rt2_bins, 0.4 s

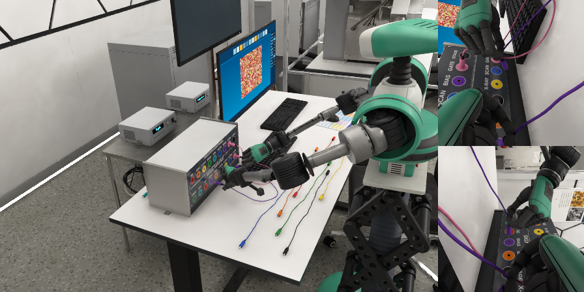R 602 -73 67, 81 20 -56, -4 96 28, 0, tips 18 40 107, 20 54 108, 7 45 65, -10 42 58, -21 41 52. L 615 89 57, 65 0 -76, -17 97 -15, 0, tips 16 -40 107, 19 -51 109, 7 -45 63, -10 -43 56, -22 -42 51. Base. Camera -37 1357 1031, 41 -78 -48, -90 -43 -6

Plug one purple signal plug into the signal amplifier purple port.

0 128 128 128 128 128 128 255 128 128 128 128 128 128 128 128 128 128 128 128 128 128 128 136 122 128 128 128 128 254 128 128 128 128 128 128 128 128 128 128 128 128 128 128 128 128 128 128
